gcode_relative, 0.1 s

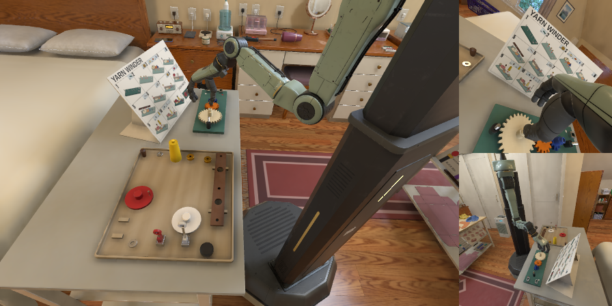R 506 232 123, 2 1 -100, 70 71 2, 55, tips 19 19 149, 30 93 150, 8 93 149, -13 49 80. Base. Camera -282 526 630, 62 -35 -70, -45 -89 5

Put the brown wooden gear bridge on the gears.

G91 G1 X-20.3 Y9.8 Z4.7 A0.1 B0.0 C1.0 S51.4
M100 (thumb) 0.0 0.9 0.0
